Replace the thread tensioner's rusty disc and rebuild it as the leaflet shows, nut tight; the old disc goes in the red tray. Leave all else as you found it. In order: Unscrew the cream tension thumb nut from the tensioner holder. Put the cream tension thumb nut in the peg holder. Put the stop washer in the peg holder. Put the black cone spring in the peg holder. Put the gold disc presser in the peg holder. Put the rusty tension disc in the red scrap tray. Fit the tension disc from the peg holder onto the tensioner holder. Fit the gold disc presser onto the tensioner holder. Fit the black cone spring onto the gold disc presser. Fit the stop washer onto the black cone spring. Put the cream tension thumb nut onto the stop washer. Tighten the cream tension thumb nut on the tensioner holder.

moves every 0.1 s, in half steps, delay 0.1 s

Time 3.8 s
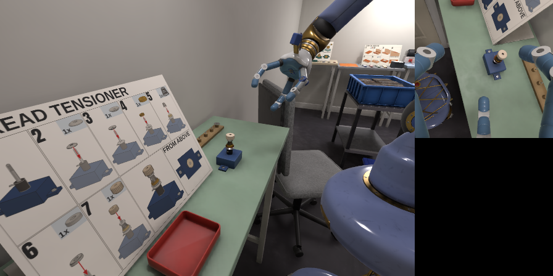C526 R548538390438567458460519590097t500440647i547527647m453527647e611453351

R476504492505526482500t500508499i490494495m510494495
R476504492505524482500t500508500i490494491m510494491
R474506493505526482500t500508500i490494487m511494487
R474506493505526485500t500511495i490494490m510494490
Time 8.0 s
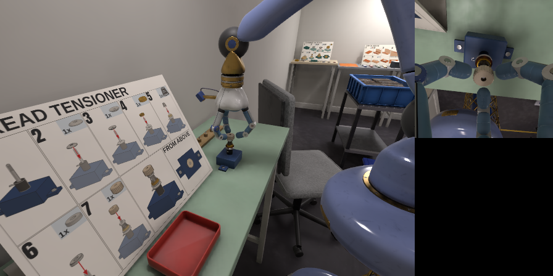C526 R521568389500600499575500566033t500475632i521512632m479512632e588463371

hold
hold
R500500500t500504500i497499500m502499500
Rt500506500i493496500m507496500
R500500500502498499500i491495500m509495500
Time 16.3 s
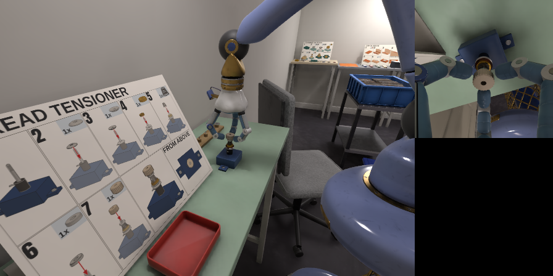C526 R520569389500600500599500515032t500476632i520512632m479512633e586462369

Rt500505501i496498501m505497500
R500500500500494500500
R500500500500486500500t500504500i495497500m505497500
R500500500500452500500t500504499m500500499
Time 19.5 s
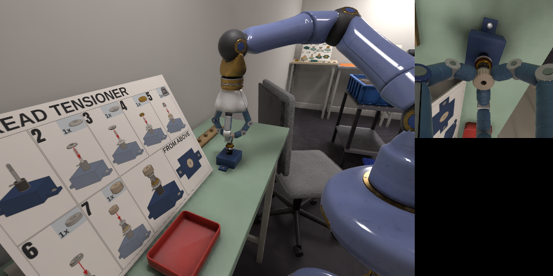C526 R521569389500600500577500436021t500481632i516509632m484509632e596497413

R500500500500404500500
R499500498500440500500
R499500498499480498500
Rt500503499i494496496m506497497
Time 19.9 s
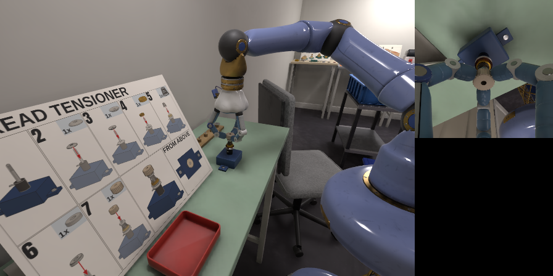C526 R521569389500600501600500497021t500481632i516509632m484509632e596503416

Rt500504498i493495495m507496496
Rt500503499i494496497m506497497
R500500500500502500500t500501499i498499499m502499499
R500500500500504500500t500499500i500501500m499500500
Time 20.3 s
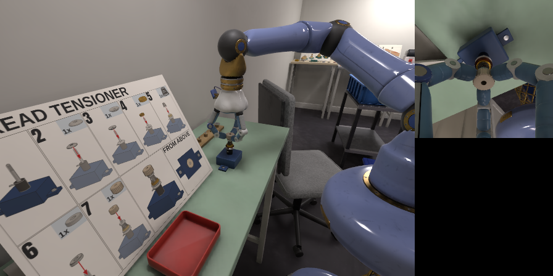C526 R521569389501600500600499498021t500481632i516509632m484509632e596503416

R500500500500506500500t500499500i501501500m499501500
R500500500500514500500t500498500i501501500m498501500
R500500500500550500500t500497500i502501500m498501500e501486494
R500500500501588502500t500497500i503502500m497501500
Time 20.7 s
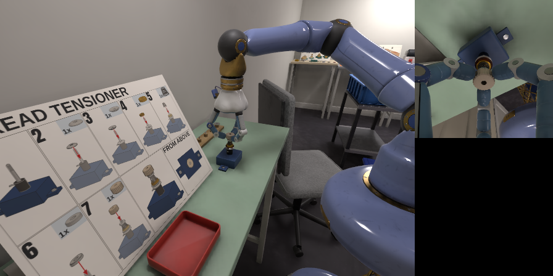C526 R521569389500600500600500492025t500479632i518510633m483510633e596503416

R500500500501602502500i502501500e504468483
R500498500500602500500i502501500m498501500
R498498501500604500500m499501500
R500498500500604500500e500464478
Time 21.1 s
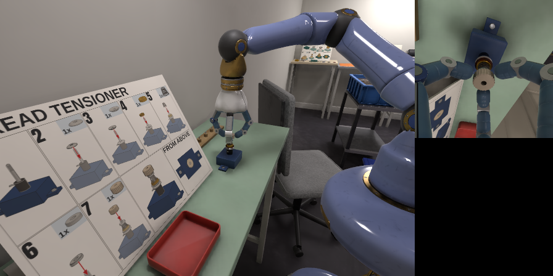C526 R520569389500600500569500428030t500477632i520511633m480511633e597496413

R500500500500604500500
R500500500500604500500e498466475
R500498500500604500500t500500501
R500498500500604500500
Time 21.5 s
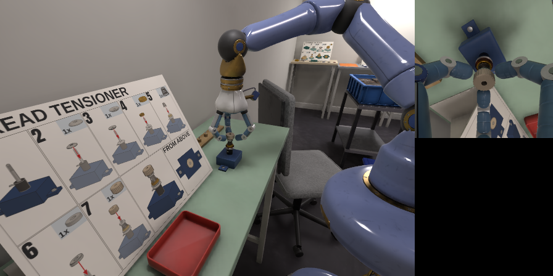C526 R520569389500600500495500400031t500476632i521512633m480511633e596488407

R500498500500604500500e496464469
R500498500500604500500
R500500500500604500500e495468467
R500500500500604500500
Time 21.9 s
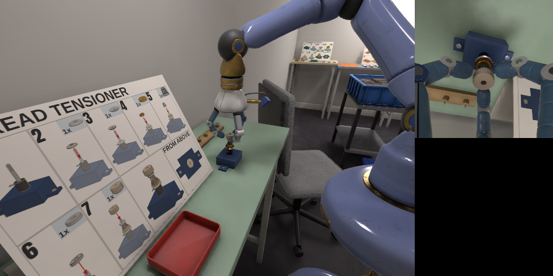C526 R520568389500600500425500434031t500476633i521512633m480511633e596479400

R500498500500604500500e493470464
R500498500501604502500
R501500502501604502500e493474464
R500500500500604500500
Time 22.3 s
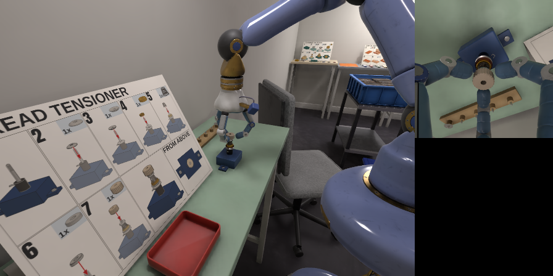C526 R520569389500600500400500509031t500476633i521512633m480511633e594472391

R500498500500602500500
R500498500500602500500e490482466
R502498499500602500500
R501500502500604500500
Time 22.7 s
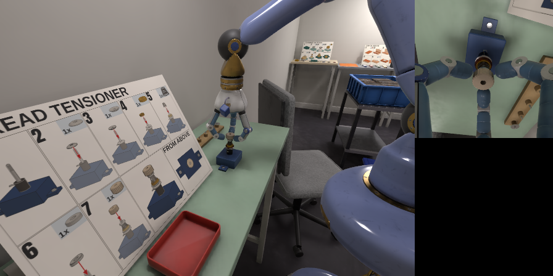C526 R520568389500600500438500578031t500476633i521512633m480512633e591468383

R500500500500604500500e491488472
R500498500501602502500
R500498500503604501500
R500500500502604499500e491494479
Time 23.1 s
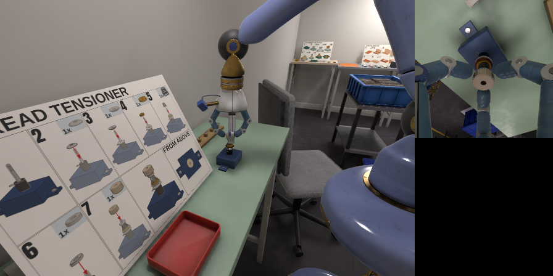C526 R520569389500600500513500599031t500476633i521512633m480512633e589465376

R500500500500602500500
R500500500500602500500
R499498498500604500500
R500498500501596502500
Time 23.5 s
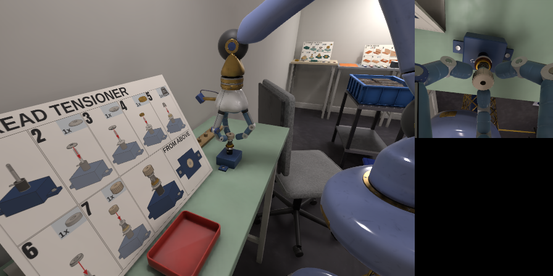C526 R520569389501600500581500559031t500476633i521512633m480512633e587463371

R501500502501558502500
R500500500500520500500
Re502502506
hold
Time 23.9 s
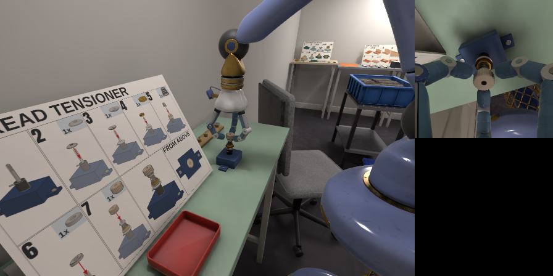C526 R520568389500600500599500516031t500476633i521512633m480512633e586462368

hold
R503500501500498500500t500503500i497499500m503499500
R503500501500496500500t500505500i495498500m504498500
R500500500500494500500t500505500m504498500
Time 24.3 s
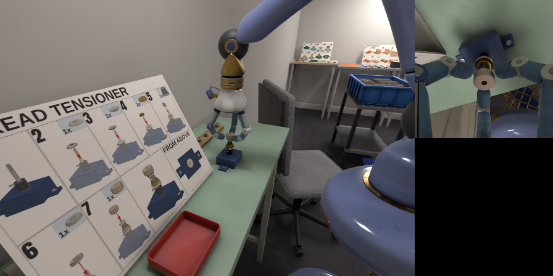C526 R520568389500600500599500517031t500477633i520511633m480511633e586462369

R500500500500486500500t500504500i495497500m504497500
R500500500500450500500t500500499i499499499m502499499
R500500500499414498500t500502498i497498497m504498497
R500500500499398498500t500504496i494496495m507497495e506506524
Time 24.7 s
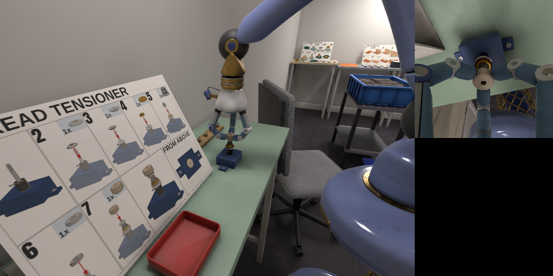C526 R520568389500600500594500535023t500481633i516510633m483509633e587463369

R500500500500396500500i493495495m508497495
R500498500500396500500t500506497m508496495
R500498500500396500500i493495496e513508527
R500498500498394501500m508497496
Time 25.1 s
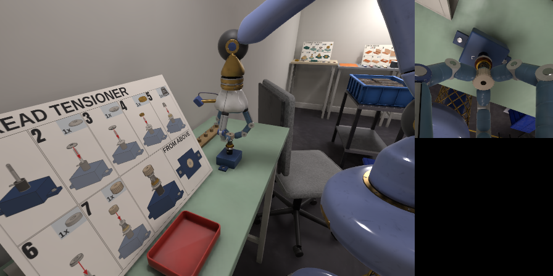C526 R521569389501600500541499591021t500481632i515509632m484509632e588464374

R500498500498396501500
R500498500500396500500e511512531
R500498500500396500500
R500498500499396498500
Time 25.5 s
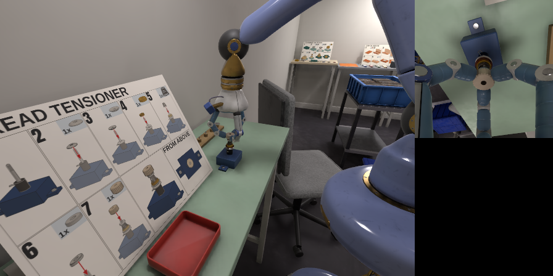C526 R520568389500600500462500592020t500482632i515509632m484509632e591466381

R500500500499396498500e511520536
R500500500500396500500
R500498500500398500500e511524538
R500498500499396498500
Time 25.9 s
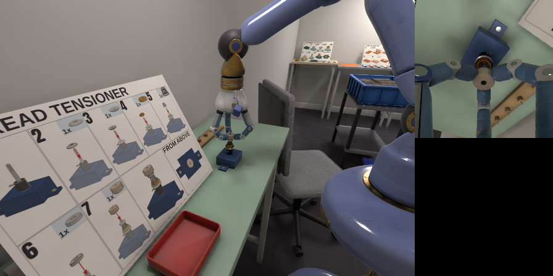C526 R520568389500600501404500527020t500482632i515509632m484509632e594472390

R501500502499396498500
R500500500500396500500e509532539
R500500500500396500500
R500500500499396498500
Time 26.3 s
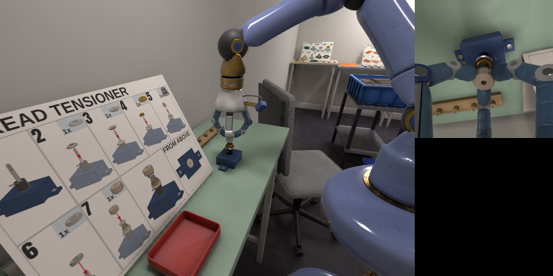C526 R520568389500600501409500458020t500482632i516509632m485509632e595477397

R500500500499396498500e505538537
R500500500498396501500
R500500500500396500500
R500500500500396500500e500538529
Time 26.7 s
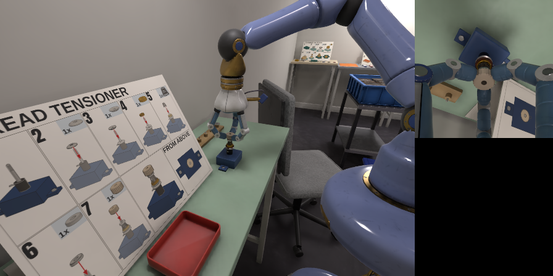C526 R520568389500600500468500405020t500482632i516509632m485509632e597485405

R500500500499396498500
R500500500500396500500e499540527
R500500500500396500500
R500500500500396500500
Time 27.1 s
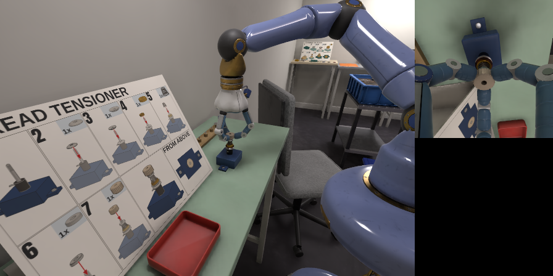C526 R520568389500600500546500411020t500482632i516509632m485509632e597493411

R500500500500396500500e498538518
R500498500500396500500t500504498i493494495m507495495
R500498500500404500500
R500500500500440500500e497520509
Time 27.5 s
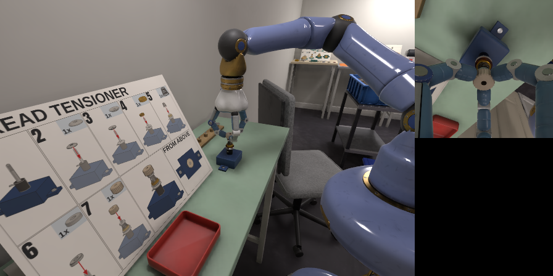C526 R521568389500600500598500481020t500482632i515509632m484509632e596502416

R500500500500478500500
Rt500504498i494495496m507497496
Rt500503498i496496497m505498497
Rt500502499i497497498m504498498
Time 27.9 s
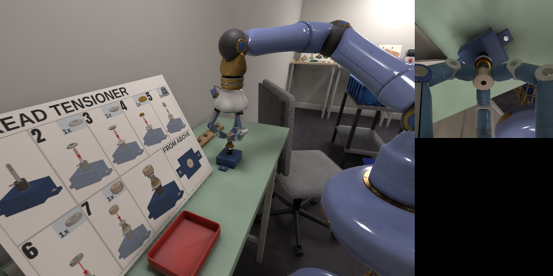C526 R521568389500600500600500499020t500482632i515509632m484509632e596504416

R500500500499502498500t500501499i499499499m501499499
R500500500499504498500t500499500i500501500m499500500
R500500500500506500500t500499500i501501500
R500500500500516500500t500498500i501501500m499501500
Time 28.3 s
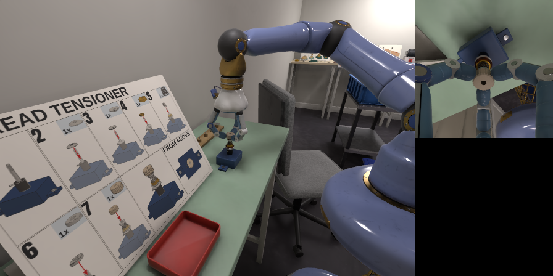C526 R521568389501600500600499497023t500480632i516510632m483509632e596503416

R500500500500550500500t500498500i502501500m498501500
R500500500500586500500t500496500i503502500m497502500e502474489
R500498500501602502500t500497500m497501500
R500498500501604502500i502501500e502466482
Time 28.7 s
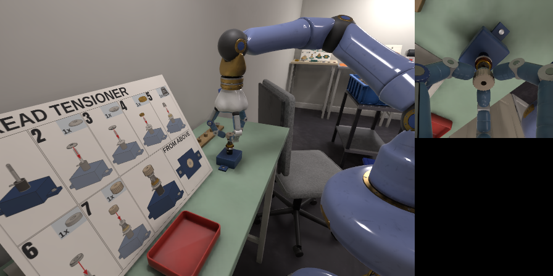C526 R521568389501600500592499460027t500478632i518511633m481510632e596500415

R500500500500604500500m499501500
R500500500500604500500i501500500
R500498500500602500500e499464477
R500498500500604500500
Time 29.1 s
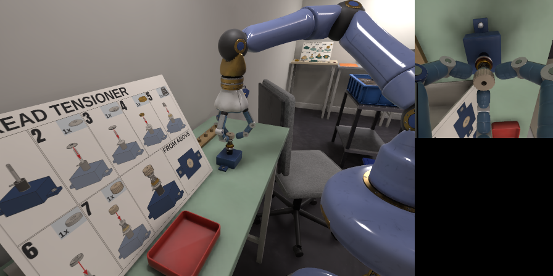C526 R520568389500600500535500406032t500476632i520512633m479512632e597491410

R500500500500606500500e499464472
R500500500500604500500
R500498500500602500500
R500498500500602500500e495468467
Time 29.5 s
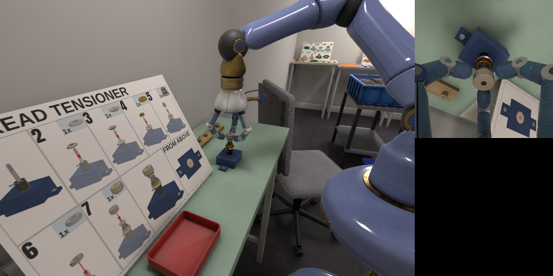C526 R520568389500600500456500410032t500476632i521512633m479512632e596483404

R500498500500604500500
R500500500500604500500e494470466
R500500500500604500500
R501498502500604500500
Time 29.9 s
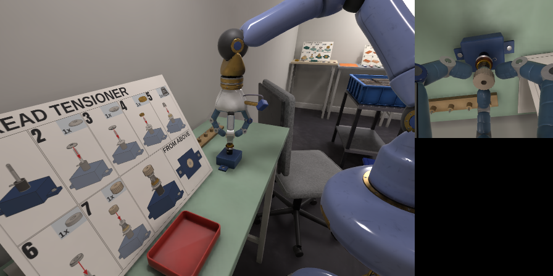C526 R520568389500600500405500469032t500476632i521512633m479512632e595476396

R501498502501604502500e491474465
R500498500501602502500
R500500500500604500500
R500500500500604500500e488482467
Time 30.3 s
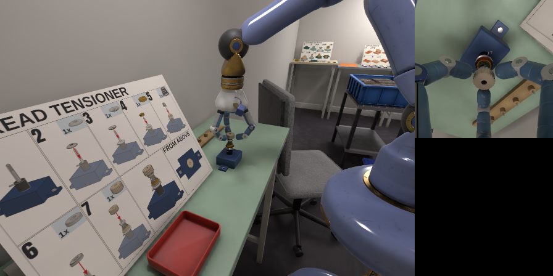C526 R521568389500600500417500556032t500476632i521512633m479512632e592468385

R500498500500602500500
R500498500500604500500
R500498500502604499500e490488470
R500498500502604499500
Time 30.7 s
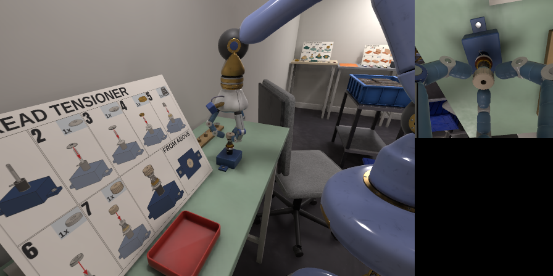C526 R520568389500600500473500596032t500476632i521512633m479512632e590466380

R500500500501602502500
R500500500501604502500e494492476
R502500499500604500500
R500498500500604500500
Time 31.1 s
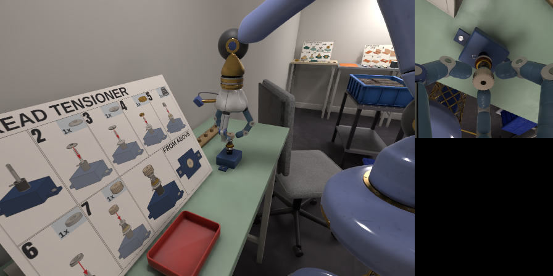C526 R520568389500600500551500586032t500476632i521512633m479512632e588464374

R500498500502602499500
R500500500502594499500e493496486
R500500500501558502500
R500500500501520502500
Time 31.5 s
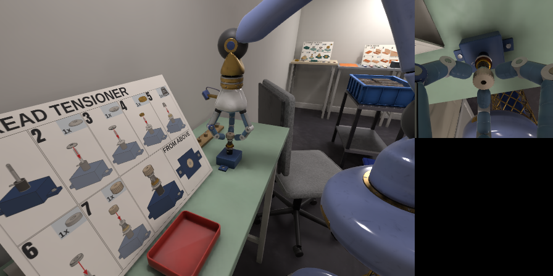C526 R521568389501600500597499525032t500476632i521512633m479512632e586463369

hold
hold
R501500502499498498500t500503500i498499500m502499500
R500500500499496498500t500505500i496498500m504498500
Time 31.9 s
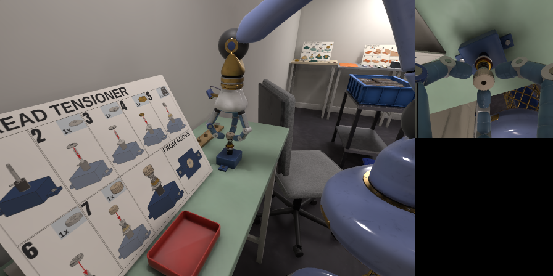C526 R520568389500600500599500517032t500476632i521512633m479512632e586462369

R500500500500494500500t500505500
R500498500500486500500t500504500i496497500m504498500
R500498500500452500500t500499500i498499500m501500500
R500500500500414500500t500500499i498499498m503498498
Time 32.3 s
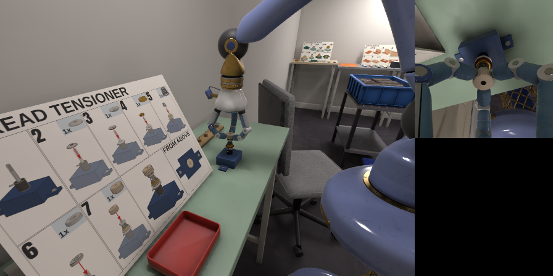C526 R520568389501600500596499528024t500480633i517510633m482510633e586463370

R501500502500398500500t500503497i495497496m506497496e511506524
R500500500498396501500t500505497i493495495m508495495
R500500500498396501500m507497496
R500498500500396500500t500506498i493495496m508497496
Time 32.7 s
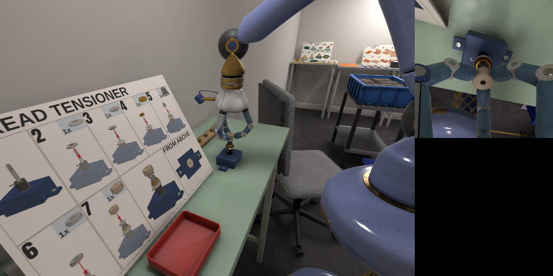C526 R521568389500600500558500582021t500480632i515509631m484509632e588464373

R500498500500396500500e510510530
R500500500499396498500
R500500500499396498500
R500500500500396500500e512516533
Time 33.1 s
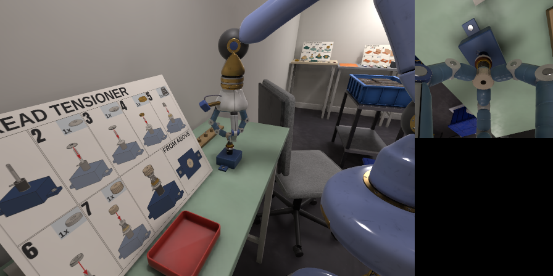C526 R520568389500600500481500598020t500481632i515509632m484509632e590466379

R500500500498396501500
R500500500497396499500
R500500500500398500500e511522538
R501500502500396500500
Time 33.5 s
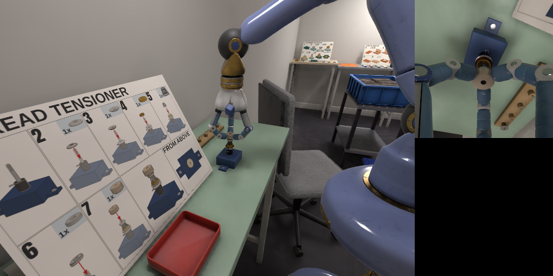C526 R520568389500600500416500554020t500481632i515509632m485509632e592469386

R503500501500396500500
R500500500500396500500e509530539
R500500500499396498500
R501500502499396498500
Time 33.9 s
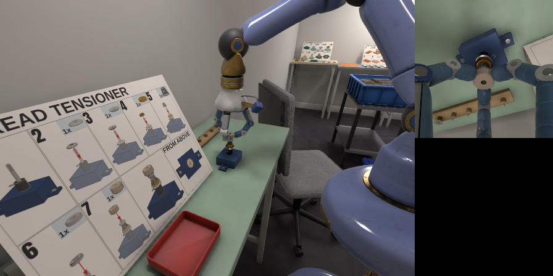C526 R520568389500600500403500477020t500482632i515509632m485509632e595475395

R500500500500398500500e507536536
R500500500500396500500
R501500502500396500500
R500500500500396500500e503538534
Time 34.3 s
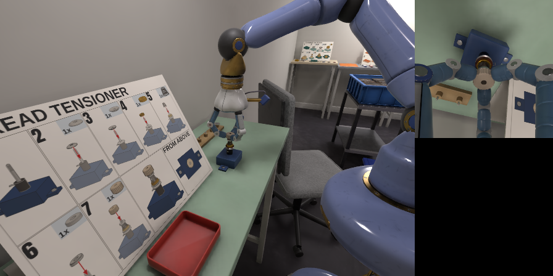C526 R520568389500600500450500413020t500482632i515509632m485509632e596483403

R500500500499396498500
R500500500499396498500
R500500500500396500500e500540526
R501500502498396501500
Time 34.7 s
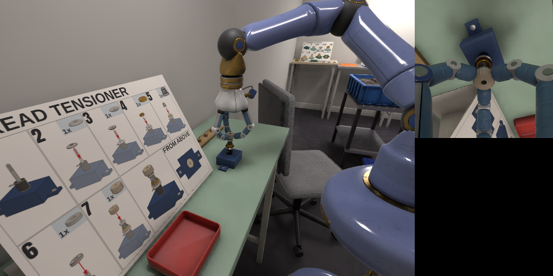C526 R520568389501600500527500404020t500482632i515510632m485509632e596491409

R500500500498396501500
R500500500500394500500e496538519
R500500500500396500500
R500500500500404500500
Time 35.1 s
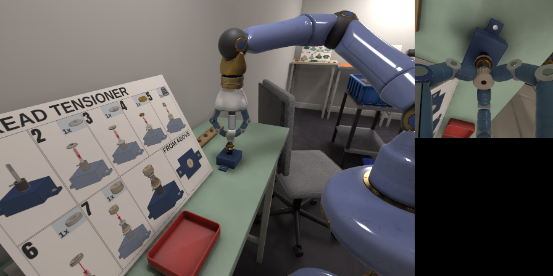C526 R521568389500600500593500463020t500482632i515510632m484509632e596501415

R500500500500442500500
R500500500500482500500
Rt500503497i494496496m506497496
Rt500503498i496496497m505498498
